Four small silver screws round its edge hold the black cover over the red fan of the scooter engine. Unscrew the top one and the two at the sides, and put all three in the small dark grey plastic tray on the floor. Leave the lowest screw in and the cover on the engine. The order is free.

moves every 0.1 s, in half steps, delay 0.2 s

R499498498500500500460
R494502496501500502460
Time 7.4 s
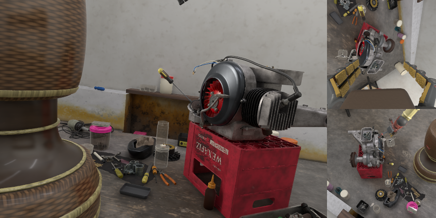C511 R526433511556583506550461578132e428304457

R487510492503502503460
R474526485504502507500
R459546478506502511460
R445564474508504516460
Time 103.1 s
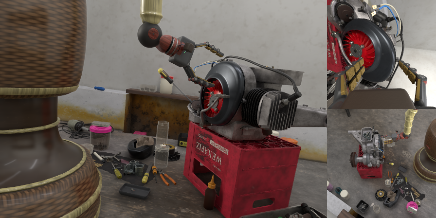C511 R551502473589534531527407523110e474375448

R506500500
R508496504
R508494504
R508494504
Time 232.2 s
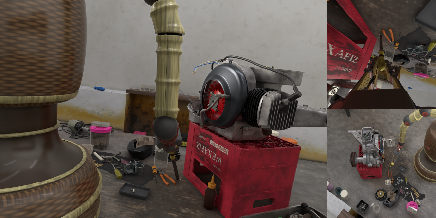C511 R518586487515554583404529498021e492445431

R511492522502518508500
R513494513
hold
hold
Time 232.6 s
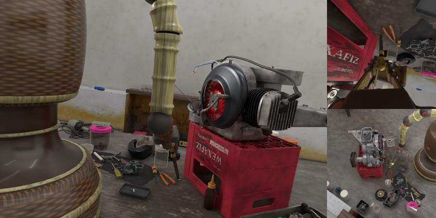C511 R519586493522555580403524509021e492443437

hold
hold
R499496496497496499500
R501496491497492497500e498500494
R502494487497492497500
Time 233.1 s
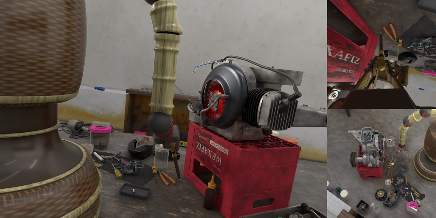C511 R519586493521556580403525509021e492443436

R501496483
R500496481
R502496480
R502496480500498500500
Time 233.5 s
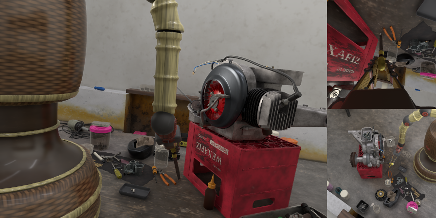C511 R520586489519556580404526505021e492443433

R502496480
R502496480
R503496482
R501496483
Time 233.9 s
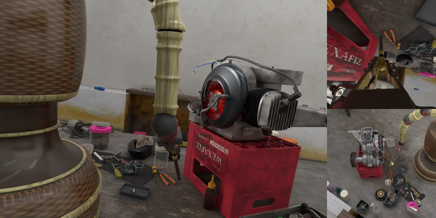C511 R520586485518556581403526504021e492443430

R501496483500498500500
R500496487
hold
hold
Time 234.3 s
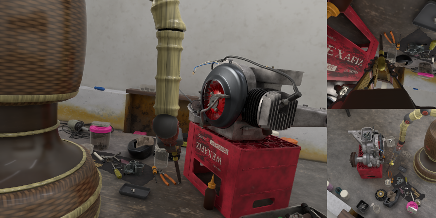C511 R520586482518556581403526503021e492443427

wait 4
R501496502
hold
hold
hold
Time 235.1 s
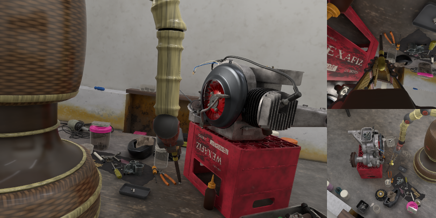C511 R521586482518556581403526503021e492443427

R497496497499504498500
R496496495499506498500
R494496494500508500500
R494494496501508502500
R493494498499510503500
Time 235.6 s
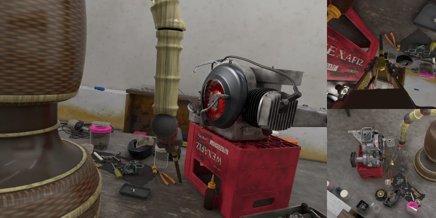C511 R520586481520557580404526506021e492442427

R494494500499512503500
R490494501499516503500
R490494501500518500500
R491494503500518500500
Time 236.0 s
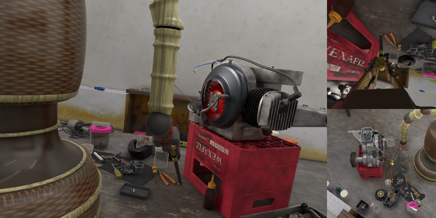C511 R519585481526558578404524514021e492440428

R491494503499518503500
R489494504499516503500
R489494504499516503500
R489494504501518502500
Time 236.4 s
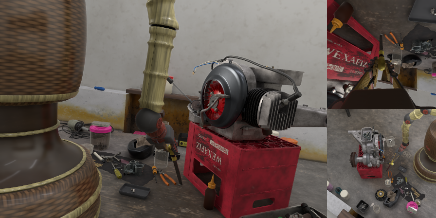C511 R517585482535559573406523527021e491439432

R491494503501518502500
R489496504501518502500
R491494503498518501500
R489494504499518503500
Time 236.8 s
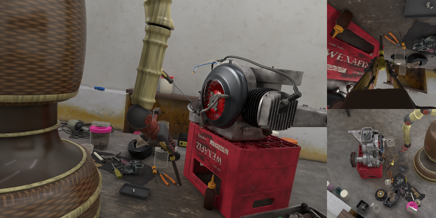C511 R515584482543560567410522538021e489438436

R492494502501516502500
R494496502500510500500
hold
hold
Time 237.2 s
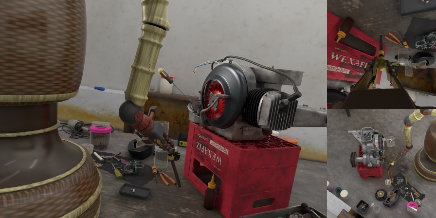C511 R513584483550561561415521549021e488437442

hold
hold
R503494509498502501500
R504492520
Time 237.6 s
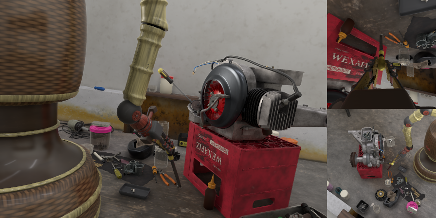C511 R513584483551561561416521550021e488437442

R502492520496504501500
R496494514497504503500
R500492500497496505500
R504492486497490505500
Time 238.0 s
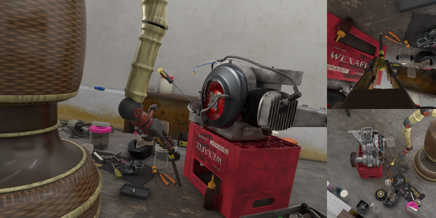C511 R513583486551564558417521551021e488435448

R500492487499498503500
R491494497499510503500
R484494503496516501500
R489494504496516501500
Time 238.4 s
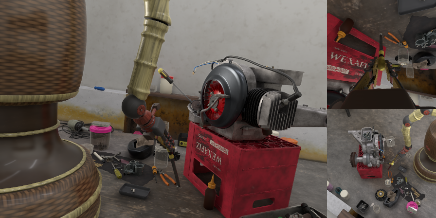C511 R513582485549566557416519551021e489433447

R488494502497516503500
R488494502497514503500
R489494499496512501500
R489494499498512501500
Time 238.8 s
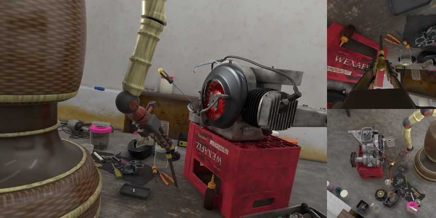C511 R511582485554568549422519559021e487431454

R489494499498512501500
R491494499497510503500
R491494499497508503500
R493494498497506503500
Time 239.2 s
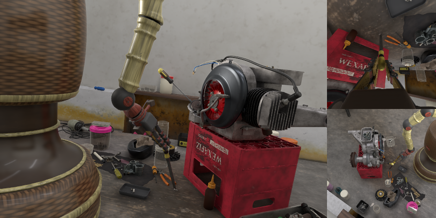C511 R508581485557570543427519565021e485429460

R491496497496506501500
R492494496496504501500
R492494494499504503500
R492494496499502503500
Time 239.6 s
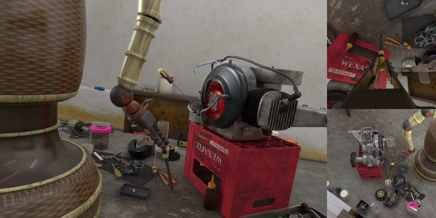C511 R507581484557572539429520568021e484428463

hold
R497496499
Re489498499
hold
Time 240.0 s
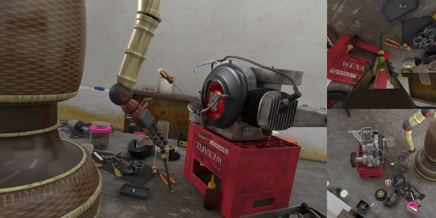C511 R506581484556573538429519568021e484427464

hold
hold
R499488503
R497480505
R494470508500494500500
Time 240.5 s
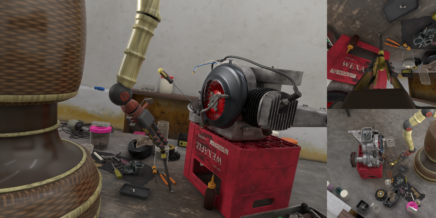C511 R506581483556574538429519568021e483426464

R489466512498488501500
R485468513498480501500
R481474513498470501500
R480478511500464500500
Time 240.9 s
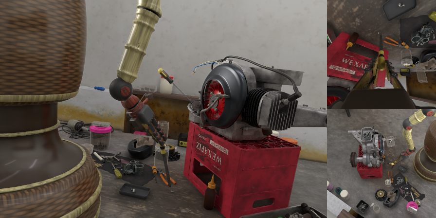C511 R504575486554574540425520564021e485420464

R480480511500462500500
R480482511498462501500
R478482511498460501500
R478480511498460501500
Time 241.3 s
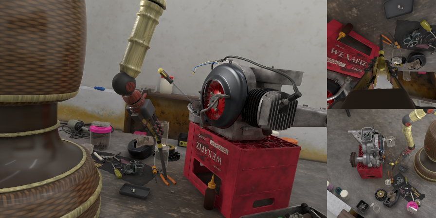C511 R500571488542575552412520542021e488415456

R480480511498460501500
R478482511498460501500
R478482509498462501500
R480482511498462501500
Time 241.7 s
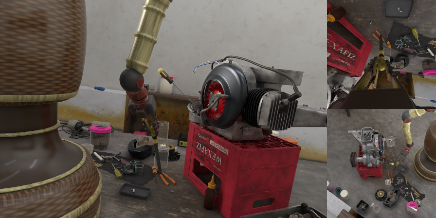C511 R496567491525576560403520515021e492411451

R480482511498464501500
R487486506500474500500
R491490503501478496500
R494494502498462475500
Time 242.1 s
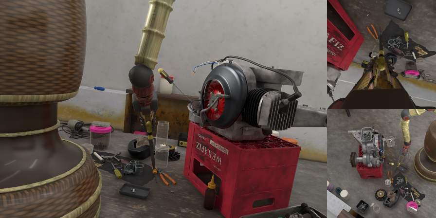C511 R492564493508577564402519489021e494407450

R498496501495440453500e482500497
R500496500495430441500
R499496498496428438500
R497498499496428438500
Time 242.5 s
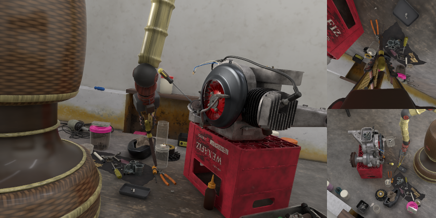C511 R491564494504577564419540457021e491406450

R500496500495428439500
R498496501495428439500
R500496500495426439500
R497496499495426439500
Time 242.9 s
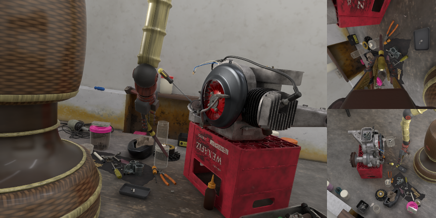C511 R491564493504577564476563426021e487406449

R500496500496428438500e472502497
R500496500496428438500
R500496500496428438500
R500496500495428439500
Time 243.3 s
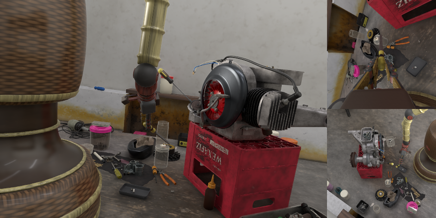C511 R491564494504576564545556431021e482407448

R497496499495428439500
R498496501496428438500
R498498501496432442500e469508495
R501506502498458463500
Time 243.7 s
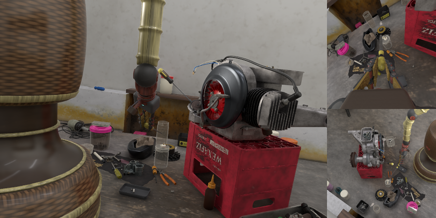C511 R491564493504577564592522468021e477407447

R499518504499484485500
R501540510
R502560514
R503570516
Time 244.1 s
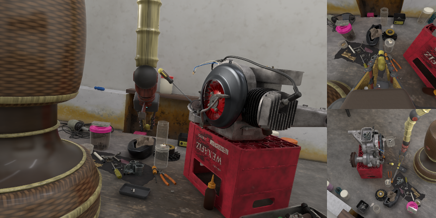C511 R491567494504577564600500494021e474412447

R502574518
R502576518
R502576518
R501570516
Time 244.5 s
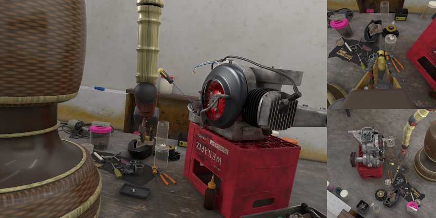C511 R492584498504576564600500494021e474429450

R502564514
R503546509e483556506
R501528508
hold
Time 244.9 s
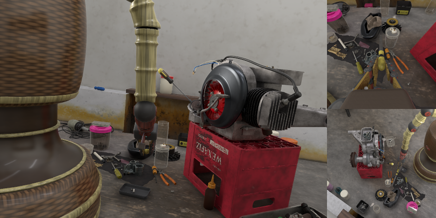C511 R492599502504577564600500494021e472444452

R500498500
hold
hold
R500498500
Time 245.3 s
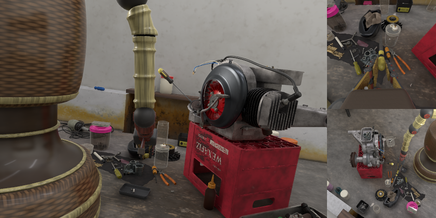C511 R492602502504577564600500494021e471446452

hold
R500498500
R500510500
R500524500
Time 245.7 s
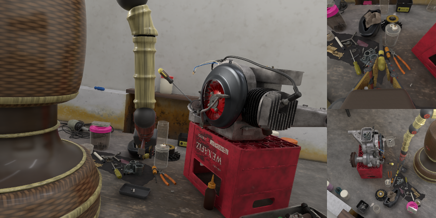C511 R493602502504577564600500494021e471446452

R498536501
R500540500
R499534498
R502524499497500499500
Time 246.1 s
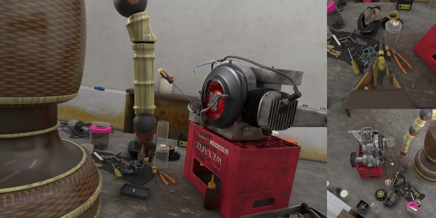C511 R492610502504577564600500494021e470454452

R501518497489500499500
R499514496481500500500
R498514494477502501500
R499514498475502502500
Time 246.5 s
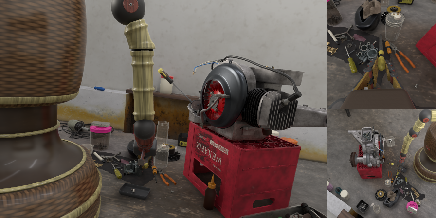C511 R493615502504580560600500494021e469457454

R499514498475500502500
R499514498475500502500
R499514498477500501500
R499514498477500501500
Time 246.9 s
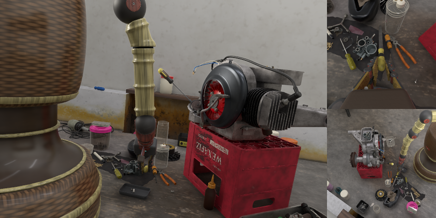C511 R493618501503589546600500493021e470455461

R497514499477498501500
R497514499475498502500
R497514499475500502500
R497514499477500501500
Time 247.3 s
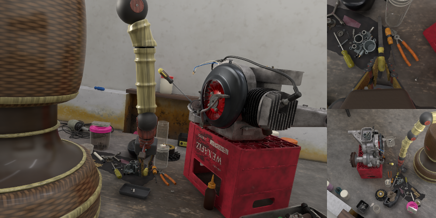C511 R493622501502595532600500494021e471454468

R497514499477500501500
R497512499477500501500
R498506501
R497500499494500500500
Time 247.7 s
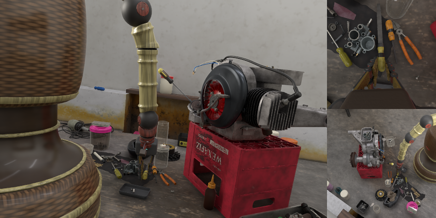C511 R493626501501599517600500493021e474455478

hold
hold
hold
R497498497
R497502497
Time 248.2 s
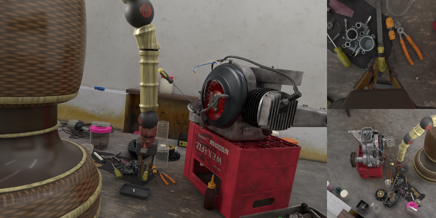C511 R493626501501599516600500494021e475455479

R497506497
R497508497
R497508497
R497508497
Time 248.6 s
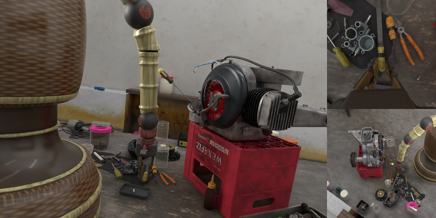C511 R493628501501599516600500494021e475457479

R497496499500500500500
R497496499498500501500
R498498501
hold
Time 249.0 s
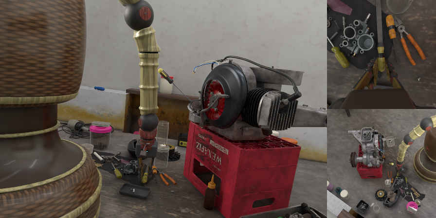C511 R493629500501599515600500494021e475458479

hold
hold
R497498499497500499515
R497500497
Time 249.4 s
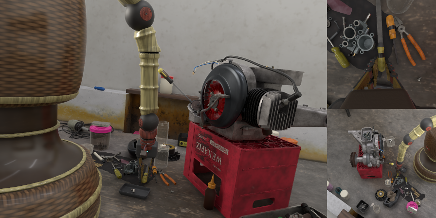C511 R493629501501599515600500494021e476457479

hold
hold
hold
hold
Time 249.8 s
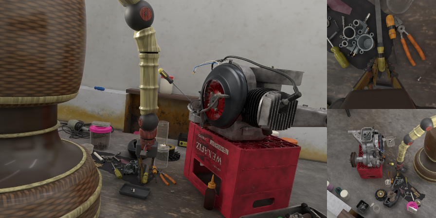C511 R493629500501599514600500494029e476457480

R496498499
hold
hold
hold
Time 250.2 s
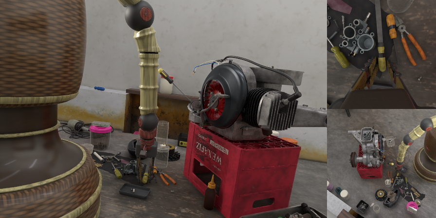C511 R493629500501599514600500494035e475458480

hold
R499492498
R499482498
R502468499
R504456499501504497500
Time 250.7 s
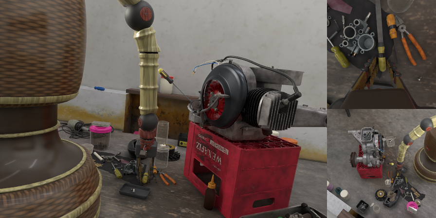C511 R493629500501599514600500494035e475456480

R504462499
Re508486506
hold
Re516500511
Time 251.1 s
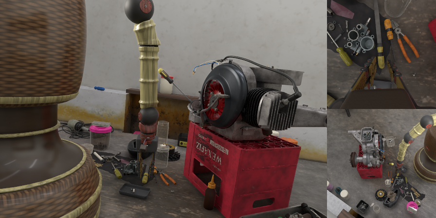C511 R494622500502599515600499492036e475450480

hold
Re516500511
hold
Re514500510
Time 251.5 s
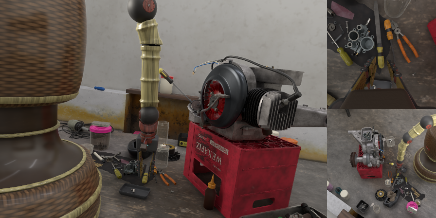C511 R493622500502599514600499492036e477450481

hold
Re514500510
hold
Re514500510
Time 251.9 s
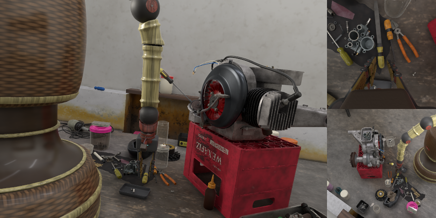C511 R493622500502599514600499492036e481449483

hold
R499490498501504497488e513496508
R509476495503510495500
R518466490504518492500
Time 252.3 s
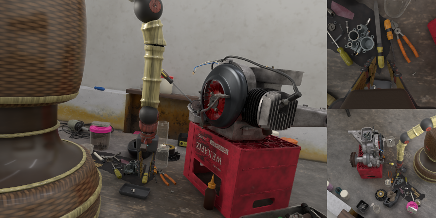C511 R493622500502599514600499492036e484448485

R530468488507526489500
R530480482508530487500
R534486481508532485500
R536486480508532485500
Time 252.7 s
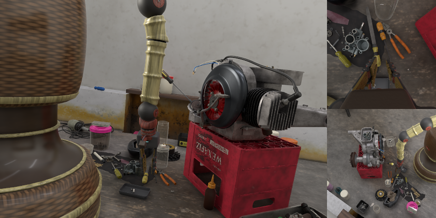C511 R498616498511598517597493476024e486444483

R536486482508532485500
R534490481506532487500
R538494481504532492500
R539502479503532501500
